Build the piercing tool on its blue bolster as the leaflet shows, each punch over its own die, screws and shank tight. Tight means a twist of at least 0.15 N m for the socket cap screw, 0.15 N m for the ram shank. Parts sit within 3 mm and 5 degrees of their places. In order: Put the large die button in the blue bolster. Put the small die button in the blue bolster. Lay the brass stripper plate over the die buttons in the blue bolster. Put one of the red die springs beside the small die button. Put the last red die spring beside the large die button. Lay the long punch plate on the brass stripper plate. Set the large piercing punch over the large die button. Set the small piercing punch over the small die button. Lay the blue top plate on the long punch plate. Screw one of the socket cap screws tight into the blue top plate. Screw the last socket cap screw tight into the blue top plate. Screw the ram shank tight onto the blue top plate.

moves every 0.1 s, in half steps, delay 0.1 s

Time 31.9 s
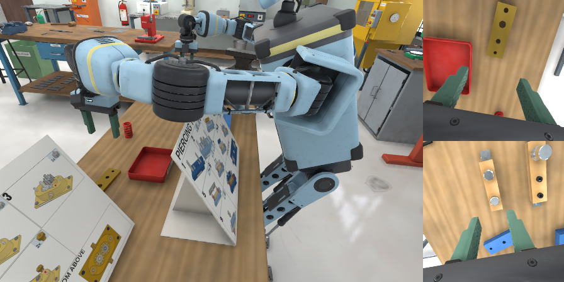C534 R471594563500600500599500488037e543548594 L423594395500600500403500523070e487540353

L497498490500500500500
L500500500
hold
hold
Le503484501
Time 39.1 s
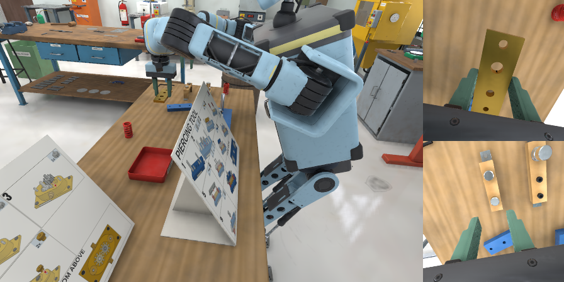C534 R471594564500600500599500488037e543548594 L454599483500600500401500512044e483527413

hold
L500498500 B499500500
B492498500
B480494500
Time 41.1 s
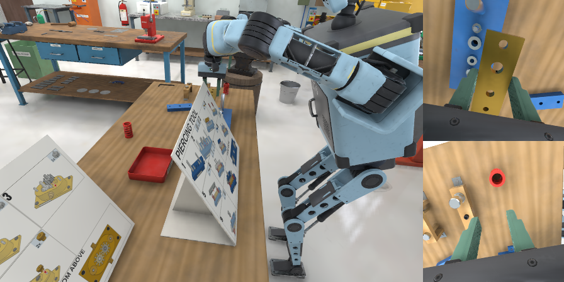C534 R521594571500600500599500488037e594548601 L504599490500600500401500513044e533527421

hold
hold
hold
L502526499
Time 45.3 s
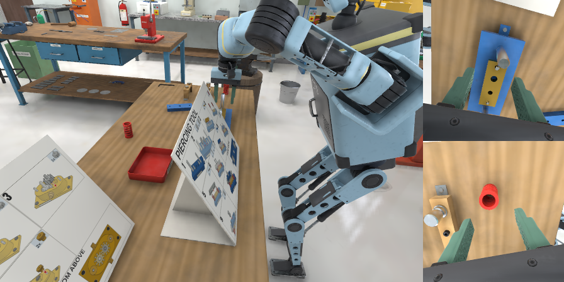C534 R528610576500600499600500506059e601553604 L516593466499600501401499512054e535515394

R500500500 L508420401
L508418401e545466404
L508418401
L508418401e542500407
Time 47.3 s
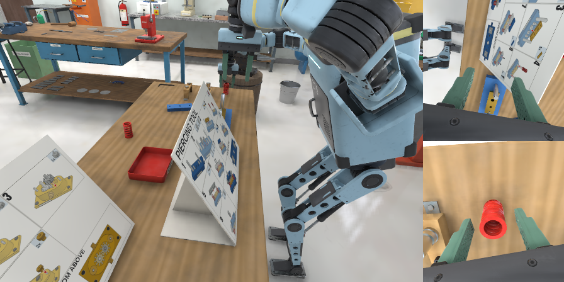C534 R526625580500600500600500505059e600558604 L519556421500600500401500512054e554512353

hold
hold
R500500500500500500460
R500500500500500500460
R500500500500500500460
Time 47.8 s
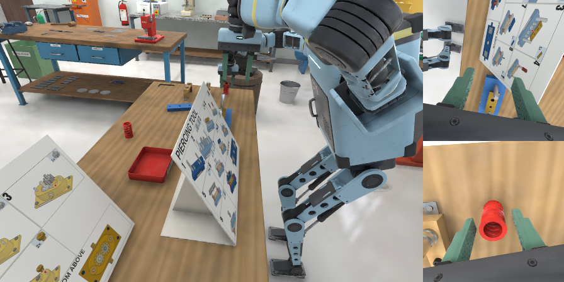C534 R526625580500600500600500505045e600558604 L519556421500600500401500512054e554512353

R500500500500500500462
hold
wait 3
R499476498
R499452492
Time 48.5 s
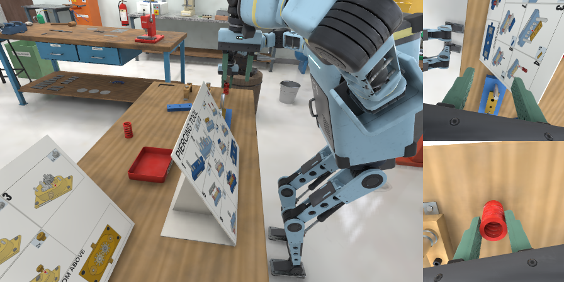C534 R526625580500600500600500505032e600557604 L519556421500600500401500512054e554512353

R498438461e489476497
R496436428
R493442406500500500500
R492450396
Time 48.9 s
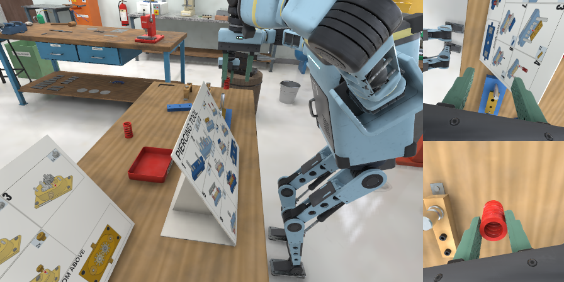C534 R526613572500600501600500505032e598554603 L519556421500600500401500512054e554513353

R493456393
R493456393
R493454391e438478463
R493454393e436472455
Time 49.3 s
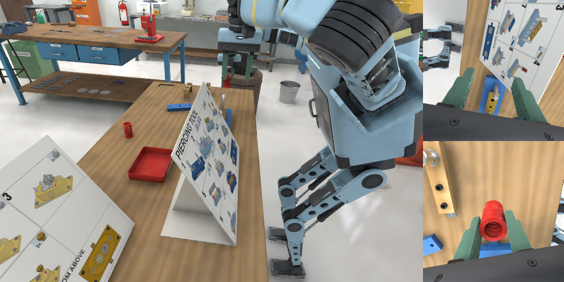C534 R524603549500600501600500505032e586551597 L519556421500600500401500512054e554512353

R493454391e434474450
R493458391e434476443
R491458394498500501500e436476436
R494462401e445476438
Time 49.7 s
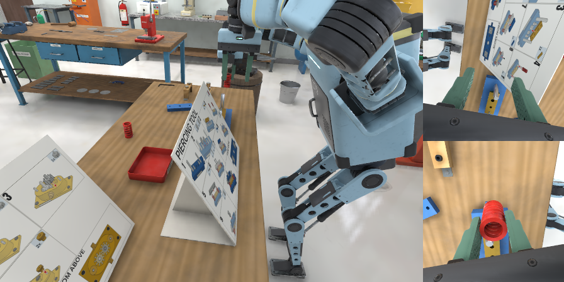C534 R523593525500600501600500505032e571546586 L519557421500600500401500512054e554512353

R497496430
R498524461
R498524488
R499508498
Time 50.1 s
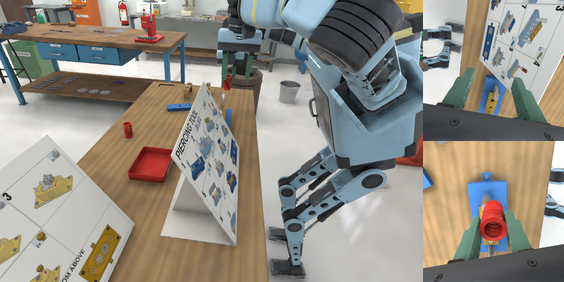C534 R522591509500600500600500505032e562544576 L519557420500600500401500512054e554512353

hold
hold
R485502500
R471508501
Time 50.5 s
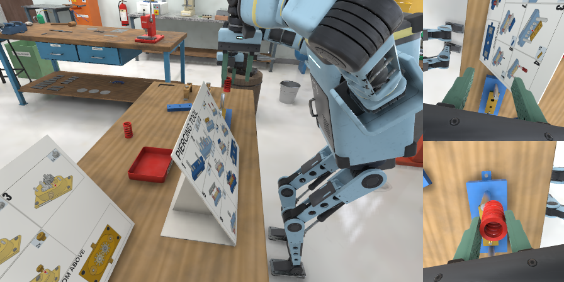C534 R522592508500600500600500505032e561544576 L519556421500600500401500512054e554512353

R477514501
R494516500
R502516499
R500516500
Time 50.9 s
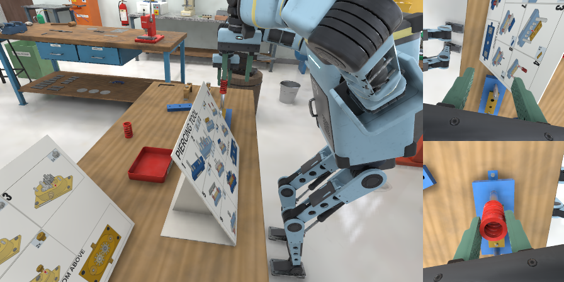C534 R518595509500600500600500505032e560546575 L519556421500600500401500512054e554512353

R500522500
R500530500
R500538500499500498500
R501542502
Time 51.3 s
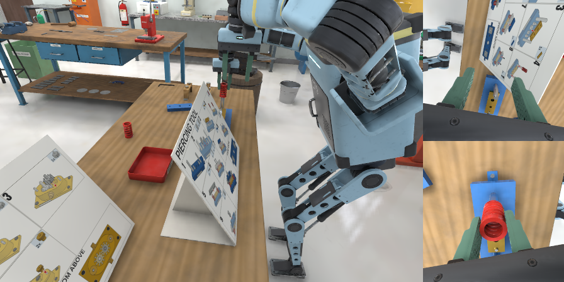C534 R518600508500600500600500505032e560548575 L519556421500600500401500512054e554512353

R500546500
R502546499
R502546499
R500544500
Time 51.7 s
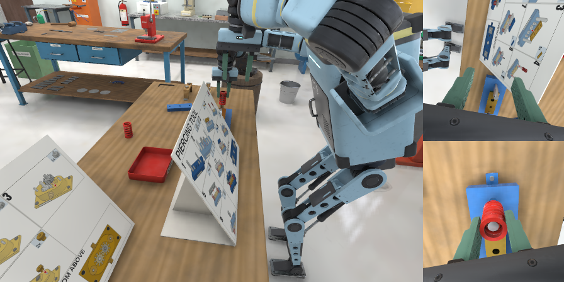C534 R518610509501600500600499505032e560554575 L519556421500600500401500512054e554512353

R500536500
R500524500e500504500
R500512500
hold
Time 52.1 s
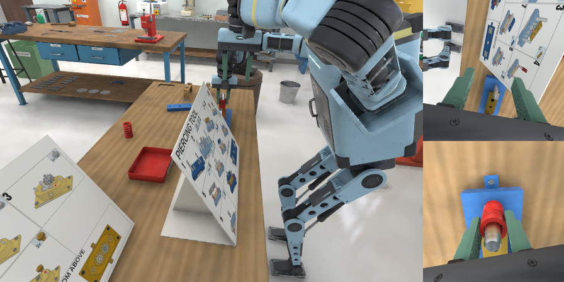C534 R518618509500600500600500505032e560557575 L519556421500600500401500512054e554512353

hold
hold
R500504500500500500510
hold
hold
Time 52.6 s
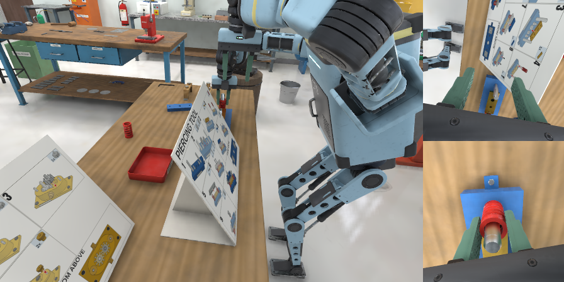C534 R518618509500600500600500505035e560557575 L519556421500600500401500512054e554512353

hold
hold
hold
R500474500
R500444500
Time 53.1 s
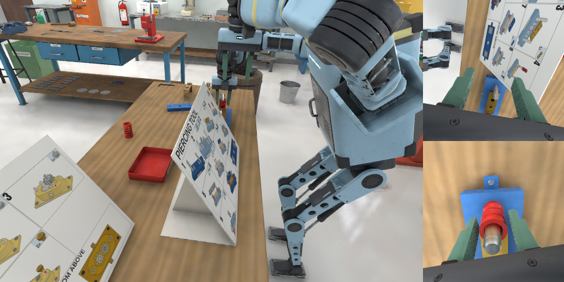C534 R518618509501600500600499505042e560556575 L519556421500600500401500512054e554512353

R497412499
R494398494500498500500
R468418472500490500500
R440452450500480500516
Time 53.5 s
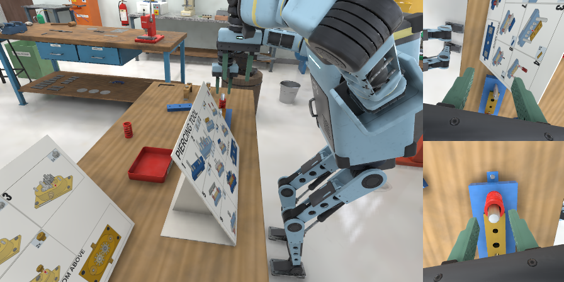C534 R517599507500600500600500507042e558547572 L519556421500600500401500512054e554512353

R423502434500476500500
R415538430501474502500
R418556432501474502500
R421556435501474502500
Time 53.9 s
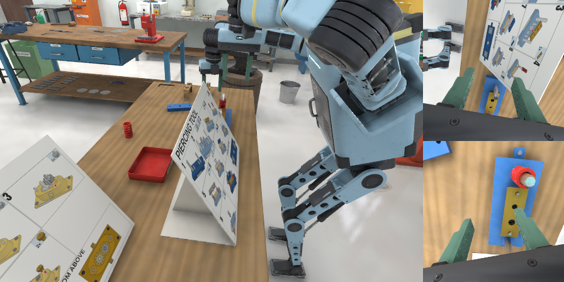C534 R502599495500600500597500523058e550548558 L519557420500600500401500512054e554512353

R434548445501480502500
R452534461501486502500
R475520481501492502500
hold
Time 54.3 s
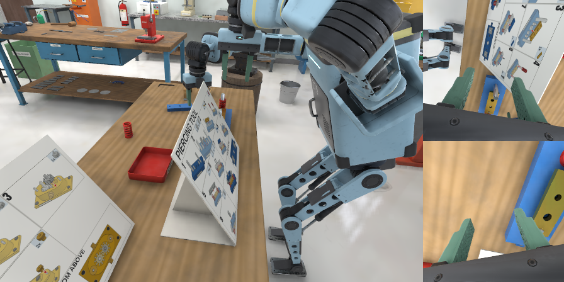C534 R488609483501600500593499537058e544553538 L519556420500600500401500512054e554512353

hold
hold
B501500500
B505503500
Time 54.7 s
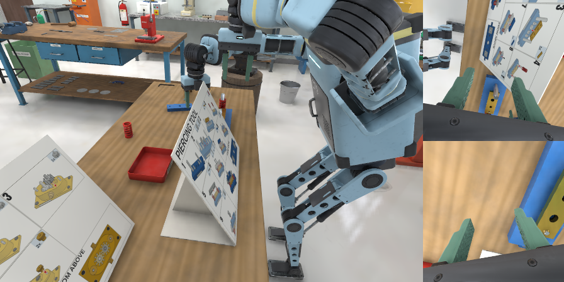C534 R487610483500600500592500538058e544554537 L519556421500600500401500512054e554512353

B514509500
R496502499 B524516501
B534522501
B541527501
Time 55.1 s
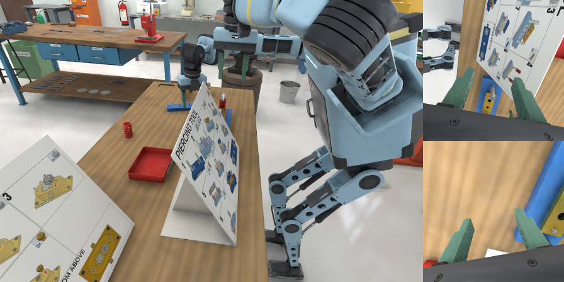C534 R480610479499600500592501538058e534554532 L512556417500600500401500512054e544512348

B547530501
B551533501
B553534501
B553534501
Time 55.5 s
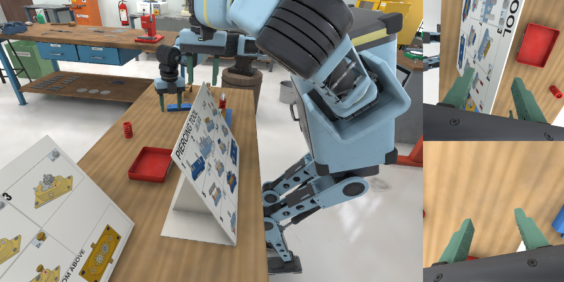C534 R460610469499600500592500539058e516554523 L492556407500600500401500512054e527512339

B551533501
B547530501
B541527501
B534522501
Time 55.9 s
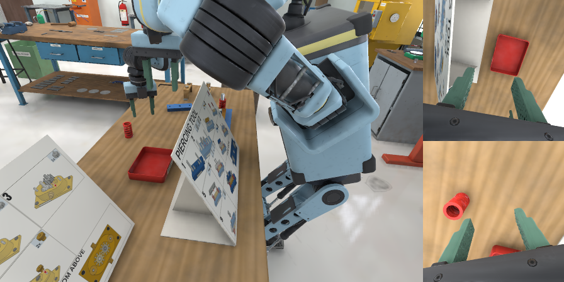C534 R435610457500600500592500539058e492554512 L468557395500600500401500512054e503512328

B525516500
B516510500
B506504500
hold
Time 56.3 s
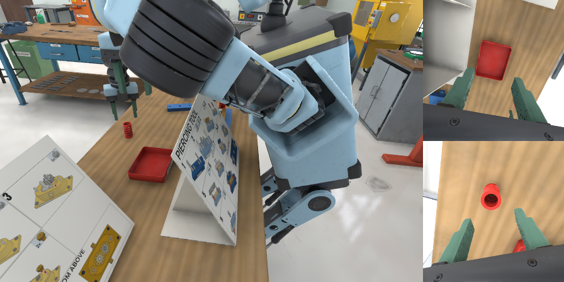C534 R422610451500600500592500539058e479554505 L454557389500600500401500512054e490512321

hold
hold
hold
hold
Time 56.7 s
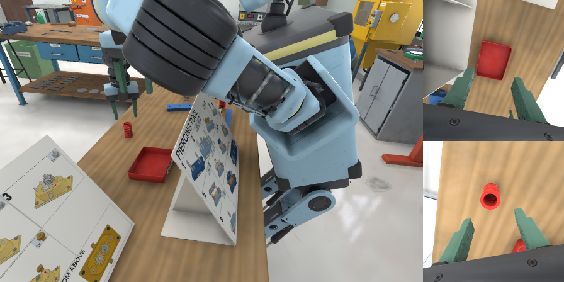C534 R423610451500600500592500539058e479554505 L456556389500600500401500512054e491512321

hold
hold
hold
hold
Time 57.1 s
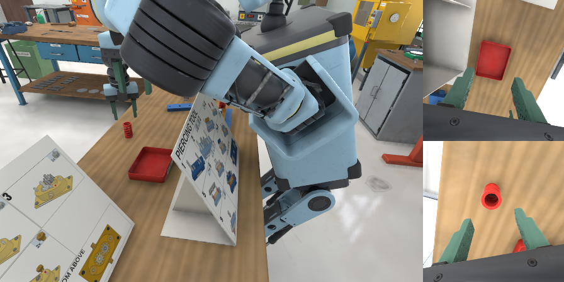C534 R423610451500600500592500539058e479554505 L455556389500600500401500512054e491512321

R496520514
R491538526
R492554521
R495558510
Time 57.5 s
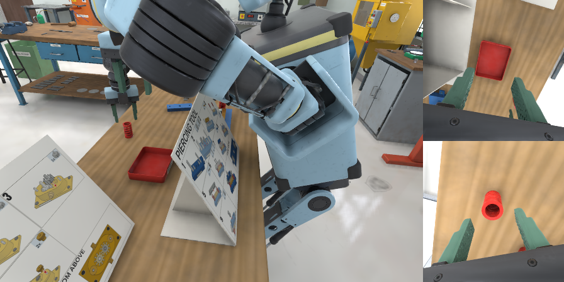C534 R421617455500600500592500539058e480558507 L455556389500600500401500512054e491512321

R499550502
R500536500500500500500
R500520500
hold
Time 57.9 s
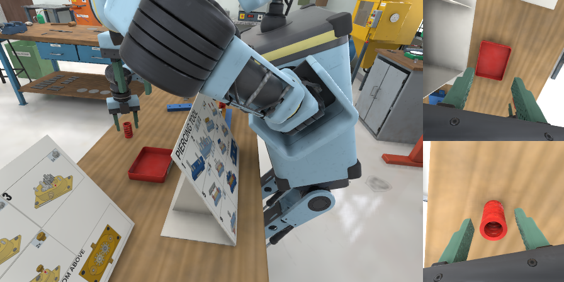C534 R421625455500600500592500539058e480562506 L455556389500600500401500512054e491512321

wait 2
R500500500500500500460
R500500500500500500460
R500500500500500500460
R500500500500500500460
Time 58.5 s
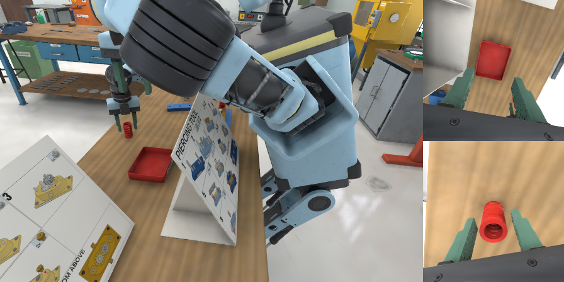C534 R421626455500600500592500539034e480562506 L455556389500600500401500512054e491512321

R500500500500500500490
R500500500500500500490
R500500500500500500490
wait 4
R500482500
R500464500
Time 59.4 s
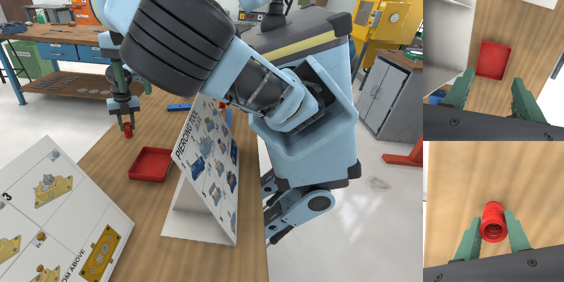C534 R421625455500600500592500539032e480562506 L455556389500600500401500512054e491512321

R500454500
R501460502
R500474500
hold
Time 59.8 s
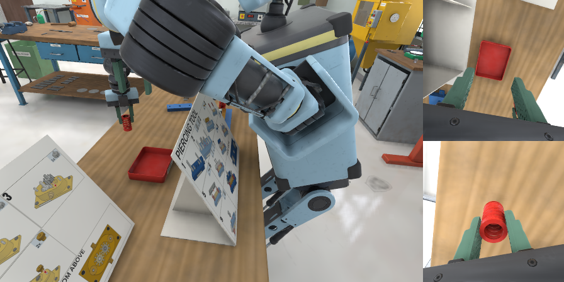C534 R421616455500600500592500539032e480557507 L455556389500600500401500512054e491512321

hold
hold
B499500500
B492500500
B479500500
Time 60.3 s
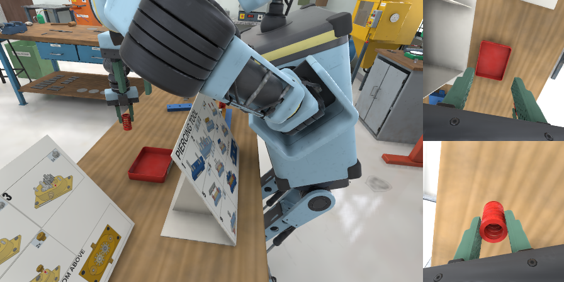C534 R421616455500600500592500539032e480557507 L455557389500600500401500512054e491512321

B464500500
B452500500
B444500500
B442501500
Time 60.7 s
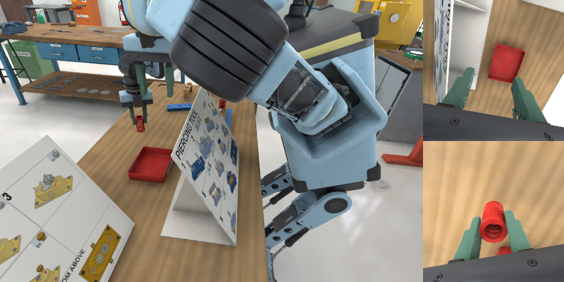C534 R438616453500600500592500539032e493557505 L472556387500600500401500512054e505512320

B444501500
B452500499
B462500499
B476500500
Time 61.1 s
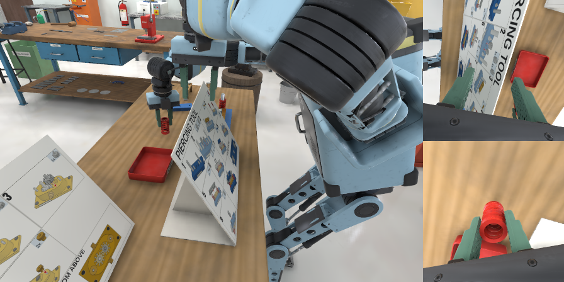C534 R462616450500600500592500539032e518557502 L496556384500600500401500512054e528512317

B491500500
hold
hold
hold
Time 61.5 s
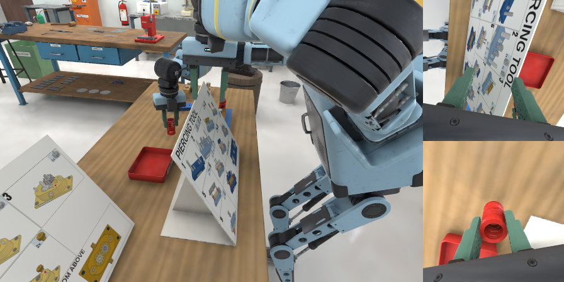C534 R465616449500600500592500539032e524557501 L499557383500600500401500512054e535512316

hold
hold
hold
hold
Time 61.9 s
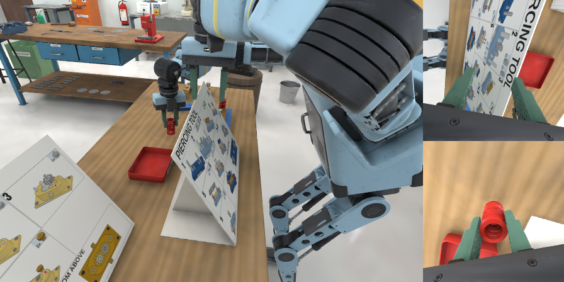C534 R465616449500600500592500539032e524557501 L499556383500600500401500512054e534512316

hold
hold
R502476499
R504452501
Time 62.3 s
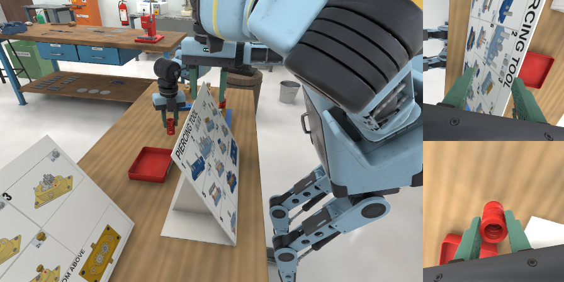C534 R465615449500600500592500539032e524556501 L499556383500600500401500512054e534512316

R516426505500498500500
R533412513500496500500
R556412520500494500500
R577426526499492498500
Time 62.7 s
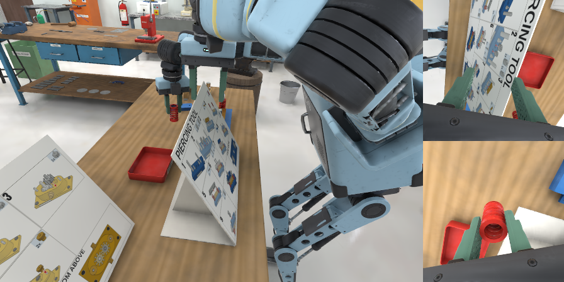C534 R473597452499600500591501541032e526548510 L499556383500600500401500512054e535512316

R591444530499490498500
R598458532499488498500
R602464533501488497500
R603470535501488497500
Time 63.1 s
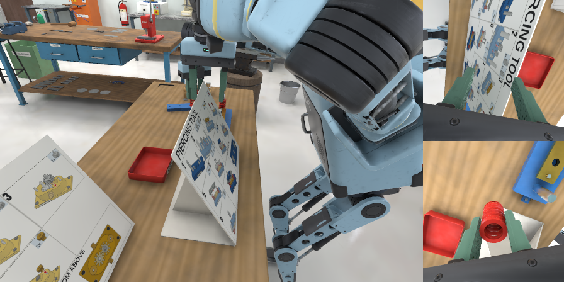C534 R493587459499600500587501549032e532543526 L499556383500600500401500512054e534512316

R593494530499490498500
R577520526499492498500
R549538516e518516530
R521544506499498498500e509516514
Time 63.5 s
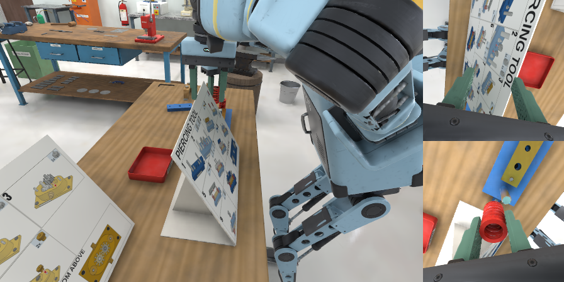C534 R509588464499600500584501554032e538544535 L499556384500600500401500512054e535512316

R504530501
R500510500
hold
hold
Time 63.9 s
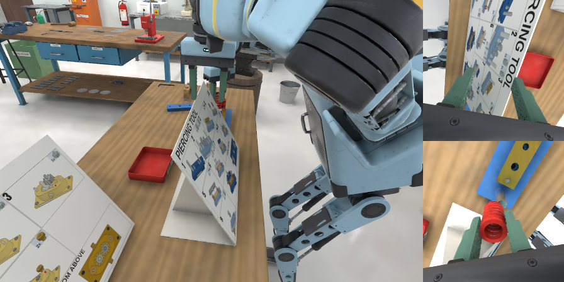C534 R510593464500600500584500554032e539546537 L499556383500600500401500512054e535512316

R513502507
R521506514
R516512512
R506516505502500499500
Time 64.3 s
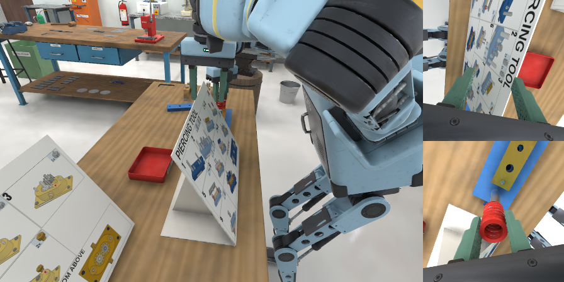C534 R513594466500600500584500554032e540547539 L499556383500600500401500512054e535512316

R502516499
R499516498
R500522500
R500530500
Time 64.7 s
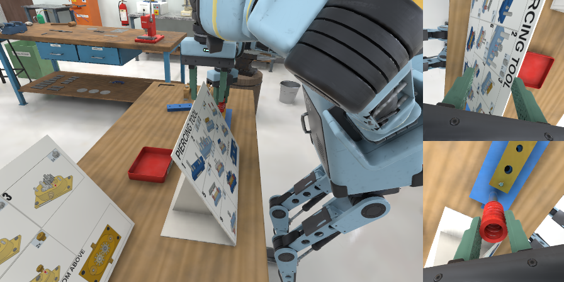C534 R513598466500600501584500554032e540549539 L499556383500600500401500512054e535512316

R502538499
R500544500
R500546500
R502546499
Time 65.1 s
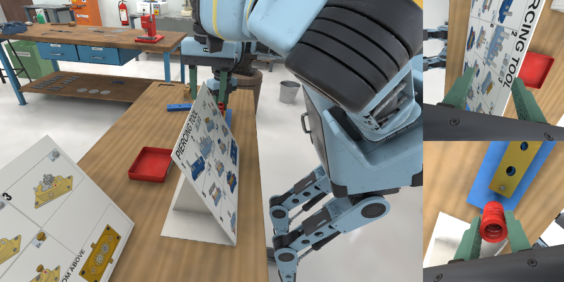C534 R513608466500600501584500554032e540555540 L499556383500600500401500512054e535512316

R502546499
R502544499
R502534499
R502524499
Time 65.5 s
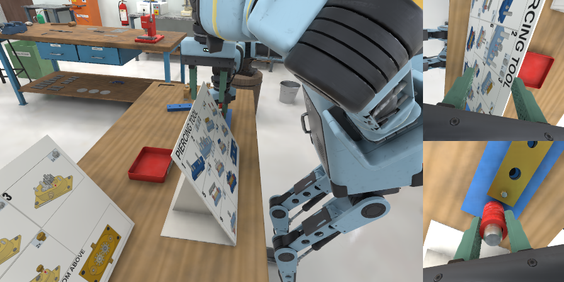C534 R513618466500600501584500554032e541560540 L499556383500600500401500512054e535512316

R502512499
hold
hold
R502504499499500498510
hold
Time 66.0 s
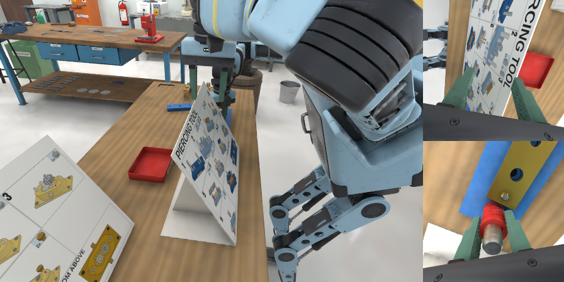C534 R513619466500600500584500554032e541560540 L499556383500600500401500512054e535512316

hold
hold
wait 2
R498472501e499478503 L490506476500500500513
R498440501501500502500 L479510446
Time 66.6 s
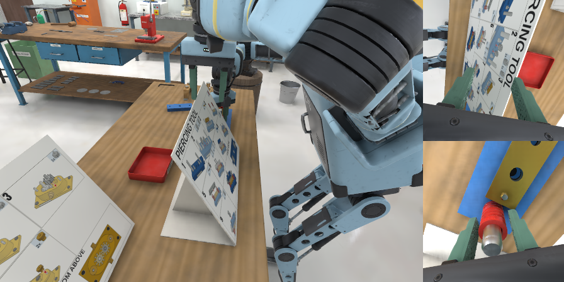C534 R513619466501600500584499554042e541561540 L499556383500600500401500512054e535512316

R500408500 L470516415500498500500
R500390508 L461520395
R500398542 L458522385500498500500e532542448
R503422579 L455524382e534536454
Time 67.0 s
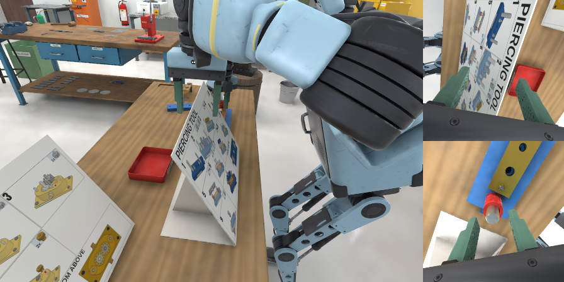C534 R513598468499600500584500554042e543548543 L491560363500600500401500511067e540522304

R505464610 L456522384500498500500e529532464
R504496622 L456522386e524532470
R506514626 L456524384499498503500e516526478
R506512620 L456524384499498503500
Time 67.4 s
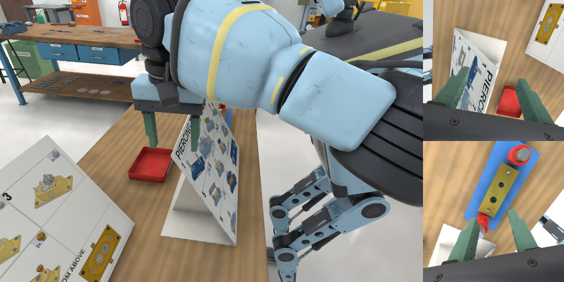C534 R514591489500600500584500554042e555547555 L483565341501600501400501509067e545527298

R505512599 L456532384
R503508570 L457540388498498501500
R501506537 L459558393
R499502511 L462576405
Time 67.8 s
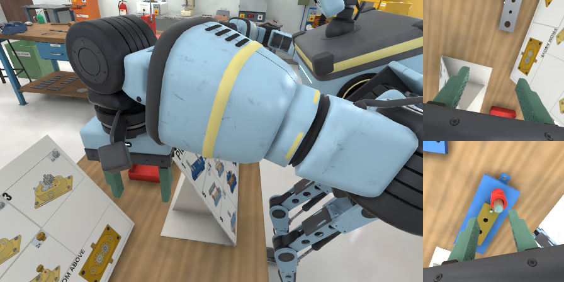C534 R515594510500600500584500554042e571550564 L474572316500600500400500508067e546532295

L468594418499498503500e489528499
L474604437e488526502
L481612458
L488616474
